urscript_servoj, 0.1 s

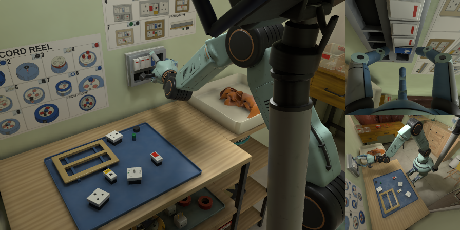R joints -1 22 103 26 -50 10, 705 -68 240, 95 -31 0, -14 -45 88, 62, tips 0 -40 146, 34 21 146, -32 19 146. Torso joints 149. Base. Camera -199 530 663, 68 -51 -53, -59 -81 1
servoj([-0.0220, 0.3878, 1.7978, 0.4528, -0.8649, 0.1796])
rq_move(143)
set_thumb([0.000, -0.040, 0.146])
set_index([0.034, 0.021, 0.146])
set_middle([-0.032, 0.019, 0.146])
set_torso([0.149])
set_base([0.000, 0.000, 0.0000])

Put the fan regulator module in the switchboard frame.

servoj([-0.0238, 0.3291, 1.8879, 0.4424, -0.8672, 0.1862])
rq_move(141)
set_index([0.034, 0.020, 0.146])
set_middle([-0.034, 0.020, 0.147])
